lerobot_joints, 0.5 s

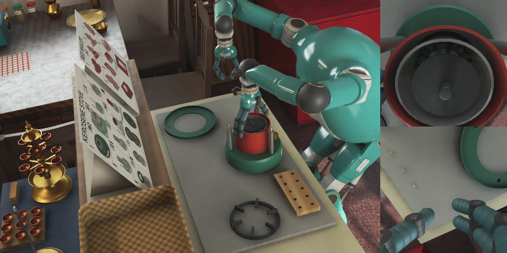R joints 124 78 -68 122 112 -97 100, 419 -183 200, 1 0 -100, 90 -45 1, 20, tips 0 -19 146, 12 18 146, -12 18 146. L joints 137 69 -90 119 -68 83 -76, 427 125 166, -1 0 -100, -89 -46 1, 126, tips 0 81 142, 12 -74 146, -12 -73 146. Torso joints 356. Base. Camera 905 1477 1245, -14 -79 -60, -96 26 -11
{"right_j1.pos": 123.7, "right_j2.pos": 78.2, "right_j3.pos": -68.1, "right_j4.pos": 121.6, "right_j5.pos": 111.5, "right_j6.pos": -96.6, "right_j7.pos": 100.2, "right_grip.pos": 16, "right_thumb_x.pos": 0.0, "right_thumb_y.pos": -19.3, "right_thumb_z.pos": 145.8, "right_index_x.pos": 11.5, "right_index_y.pos": 17.7, "right_index_z.pos": 146.2, "right_middle_x.pos": -11.5, "right_middle_y.pos": 18.4, "right_middle_z.pos": 146.3, "left_j1.pos": 137.4, "left_j2.pos": 68.7, "left_j3.pos": -90.0, "left_j4.pos": 119.0, "left_j5.pos": -68.1, "left_j6.pos": 82.8, "left_j7.pos": -75.5, "left_grip.pos": 100, "left_thumb_x.pos": 0.0, "left_thumb_y.pos": 81.3, "left_thumb_z.pos": 142.3, "left_index_x.pos": 11.5, "left_index_y.pos": -74.4, "left_index_z.pos": 145.9, "left_middle_x.pos": -11.5, "left_middle_y.pos": -73.4, "left_middle_z.pos": 145.9, "t1.pos": 355.9, "forward.pos": 0.0, "left.pos": 0.0, "turn_left.pos": 0.0}

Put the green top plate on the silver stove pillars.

{"right_j1.pos": 123.7, "right_j2.pos": 78.1, "right_j3.pos": -68.1, "right_j4.pos": 121.6, "right_j5.pos": 111.5, "right_j6.pos": -96.7, "right_j7.pos": 100.2, "right_grip.pos": 16, "right_thumb_x.pos": 0.0, "right_thumb_y.pos": -18.6, "right_thumb_z.pos": 145.9, "right_index_x.pos": 11.5, "right_index_y.pos": 17.9, "right_index_z.pos": 146.2, "right_middle_x.pos": -11.5, "right_middle_y.pos": 18.5, "right_middle_z.pos": 146.2, "left_j1.pos": 139.3, "left_j2.pos": 69.0, "left_j3.pos": -88.2, "left_j4.pos": 117.4, "left_j5.pos": -65.5, "left_j6.pos": 85.7, "left_j7.pos": -76.3, "left_grip.pos": 100, "left_thumb_x.pos": 0.0, "left_thumb_y.pos": 88.0, "left_thumb_z.pos": 137.8, "left_index_x.pos": 11.5, "left_index_y.pos": -85.8, "left_index_z.pos": 138.9, "left_middle_x.pos": -11.5, "left_middle_y.pos": -86.8, "left_middle_z.pos": 138.9, "t1.pos": 355.9, "forward.pos": 0.0, "left.pos": 0.2, "turn_left.pos": 0.0}
